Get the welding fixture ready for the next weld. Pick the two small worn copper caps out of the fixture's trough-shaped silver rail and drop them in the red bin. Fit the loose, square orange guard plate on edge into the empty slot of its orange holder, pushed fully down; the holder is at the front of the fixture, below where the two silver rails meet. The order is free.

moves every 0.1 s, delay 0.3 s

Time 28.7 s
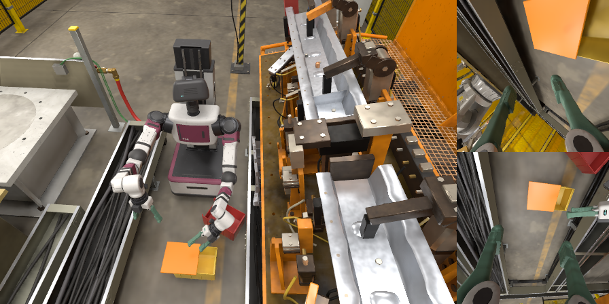C550 R411770381508598479597488479100e392741446 L458825371429559462566575496064e501795453

R501525500e499526500 L500525500e499519500
R500523500e499524500 L500523500e500519500
R499519500e499520500 L500520500e500519500
R500516501e500518500 L500517500e500519500
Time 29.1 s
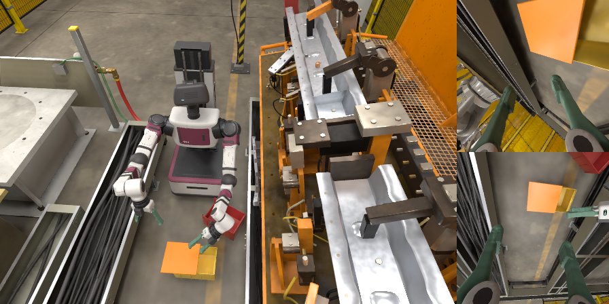C550 R411778381508597479597488479100e392748446 L458833371429560462566575495064e501801453

R500518500e500518500 L500517500e500519500
R500519500e500519500 L500519500e500519500
R500518500e500519500 L500518500e500519500
R500518500e500519500 L500518500e500519500
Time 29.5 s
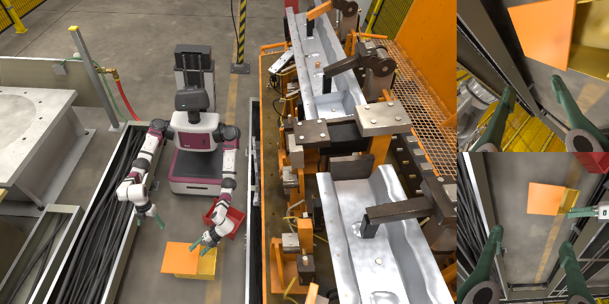C550 R411787381508598479597488479100e392757445 L458842370429559462566575495064e500810453

R500518500e500519500 L500518500e500519500
R500519500e500519500 L500519500e500519500
R500519500e500519500 L500519500e500519500
R500518500e500519500 L500518500e500519500
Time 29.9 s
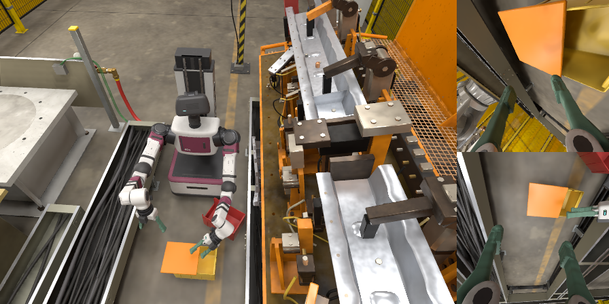C550 R411796381508598479597488479100e392766445 L458850370429559462566575496064e500818453

R500518500e500518500 L500518500e500519500
R500515500e500515500 L500515500e500519500
R500509500e501510500 L500509500e500515499
hold
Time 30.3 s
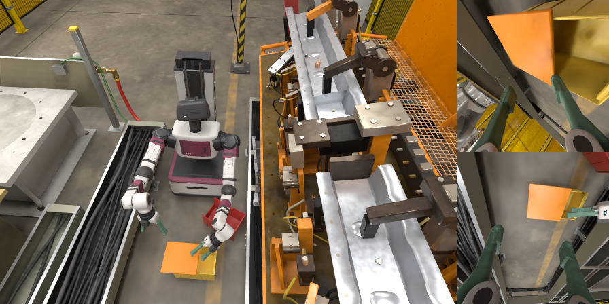C550 R411804381508598479597488479100e392774445 L458859370429559462566575496064e500827453

hold
hold
hold
hold
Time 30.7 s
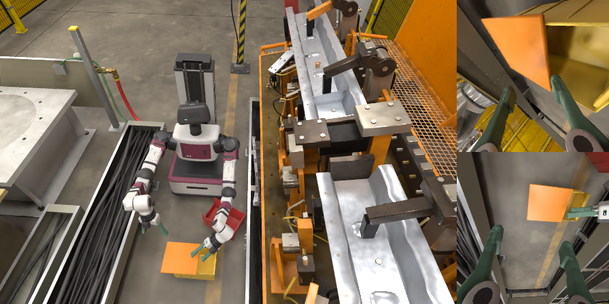C550 R411807381508597479597488479100e392779446 L458862370429559462566575496064e501833453

L496509502
L492517503
L490519503
L489517502500500500500
